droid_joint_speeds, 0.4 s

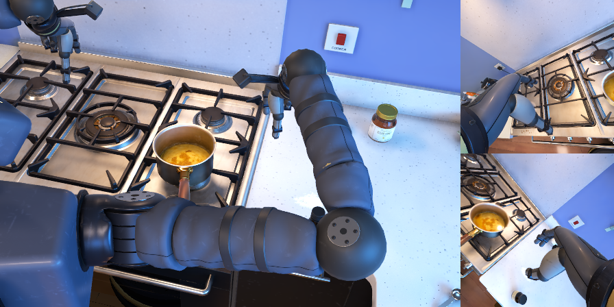R joints 56 121 -39 116 111 -63 5, 356 -492 297, 0 0 -100, 100 0 0, 61, tips 15 9 124, 23 84 125, 6 85 125, -10 40 66, -21 39 60. L joints 118 8 -86 89 -99 93 -100, 518 -63 341, 0 0 -100, -100 0 0, 96, tips 15 12 123, 23 -106 124, 6 -106 125, -10 -40 67, -21 -39 60. Torso joints 736. Camera -414 -303 952, 71 -10 -69, -9 -99 4

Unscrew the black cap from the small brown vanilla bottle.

[0.38, 0.25, -0.98, -0.01, 0.04, 0.43, -0.63, 0.52, 0.000, 0.011, 0.000, 0.000, -0.008, 0.000, 0.000, -0.006, 0.000, 0.000, 0.000, -0.003, 0.001, 0.000, -0.003, 0.00, 0.00, 0.00, 0.00, 0.00, 0.00, 0.00, 0.00, 0.000, 0.000, 0.000, 0.000, 0.000, 0.000, 0.000, 0.000, 0.000, 0.000, 0.000, 0.000, 0.000, 0.000, 0.000, 0.000]
